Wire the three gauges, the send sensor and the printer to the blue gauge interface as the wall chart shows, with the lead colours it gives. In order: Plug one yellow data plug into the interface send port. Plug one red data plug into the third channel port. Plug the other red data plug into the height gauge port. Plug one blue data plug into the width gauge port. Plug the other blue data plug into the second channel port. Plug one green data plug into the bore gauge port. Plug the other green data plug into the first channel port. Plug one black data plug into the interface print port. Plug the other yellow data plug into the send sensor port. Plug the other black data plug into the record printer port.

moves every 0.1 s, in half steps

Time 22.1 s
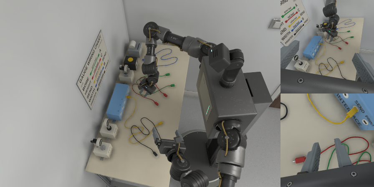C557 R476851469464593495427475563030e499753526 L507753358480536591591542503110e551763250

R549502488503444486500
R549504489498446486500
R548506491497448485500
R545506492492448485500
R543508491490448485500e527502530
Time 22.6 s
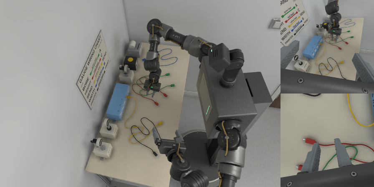C557 R488852466480596482404485523030e505755533 L507753358480536591591542503110e551763250

R541510490488448485500
R541514490485448485500
R539518491482448484500
R533524493479448484500
R522530496478450486500
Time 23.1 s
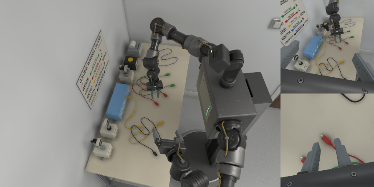C557 R497855464502594467401497485030e510758538 L507753357480536591591542503110e551764251

R513534498481460490500
R504534500489478494500
R500526500495492497500
R500514500
R502504501500500500500
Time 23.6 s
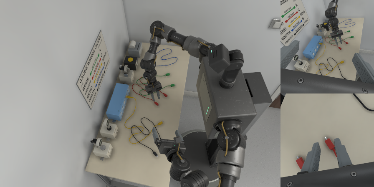C557 R499862464516590459407500463030e509762537 L507753358480536591591542503110e551764251

hold
hold
R496520503500500500507
R495542504500502500500
R498558504e492530485
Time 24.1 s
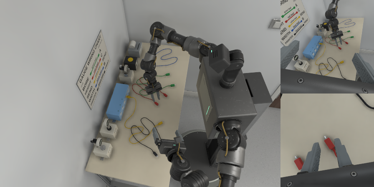C557 R499866464516590459407500463035e509765536 L507753357480536591590542503110e551764251

R499556502
R499548502
R500538500
R500524500502500501500
R500514500
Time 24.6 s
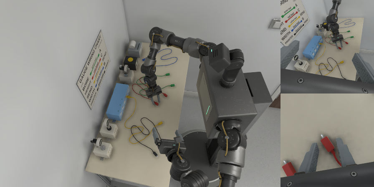C557 R498877464516590459407500464037e507771533 L507753358480536591590542503110e551763250

R499506502
R500502500
hold
R500500500500500500463
R500500500
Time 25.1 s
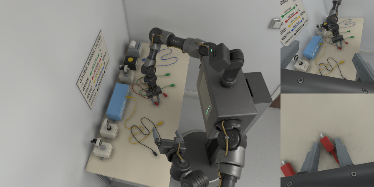C557 R498878464516590460407500464025e507771533 L507753358480536591591542503110e551763250

hold
hold
hold
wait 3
R500478500
R500456500500502500500
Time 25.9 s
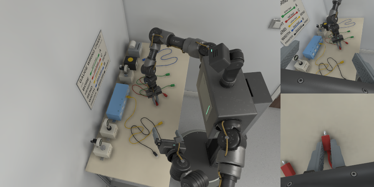C557 R498877464516590460407500464015e507771533 L507753358480536591591542503110e551763250

R500438500504510502500
R502438501509520505500
R498444499514532507500
R492452498517542511500
R485460499519546512500
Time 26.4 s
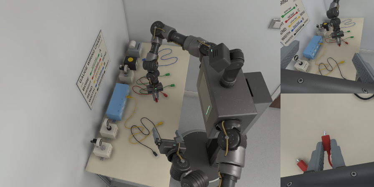C557 R498863464504594465401497483015e510763538 L507753358480536591590542503110e551763250

R479464498516546513500e486478488
R473468495513544514500e477478479
R472472497511544513500e474480473
R468474497510544512500e470482471
R467476498507546513500e468480465
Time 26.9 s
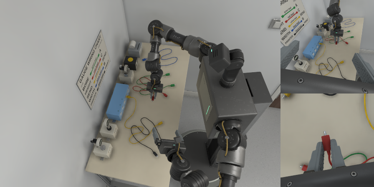C557 R491855464482596478403487520015e505758533 L507753358480536591591542503110e551763250

R463480497505544512500e466482462
R463484497503544511500
R459486497502546510500
R459488497499546511500
R455492495497548510500
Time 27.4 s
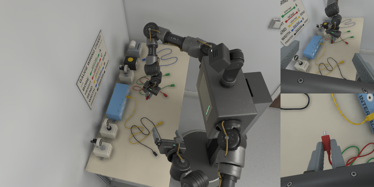C557 R482851463468594490419478555015e498754524 L507753358480536591591542503110e551763250

R453496496496550512500
R448502495494552511500
R446506495490554511500
R446512495488556510500
R448518495486556509500e480514460
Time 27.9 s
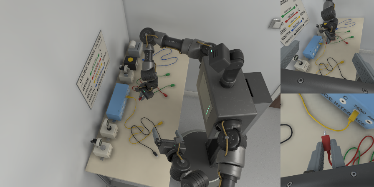C557 R471852462459591499448477583015e491755514 L507753357480536591591542503110e551763250

R450526496485556508500e483518464
R450530496483556507500
R454534498481556506500
R456536497480556503500
R459538501480554503500
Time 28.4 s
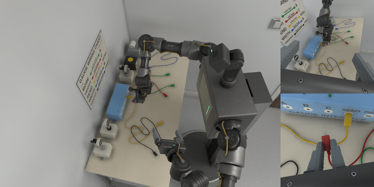C557 R458860461456589508499490600015e489762507 L507753358480536591591542503110e551763250

R462540503481550501500
R470536505487534500500
R478528504493516501500
R487514502
hold
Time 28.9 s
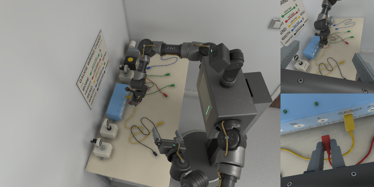C557 R451867461458590510523500597015e489769505 L507753358480536591591542503110e551763250

R500500500500500500500
hold
hold
R499498502
R494498503
R491498504
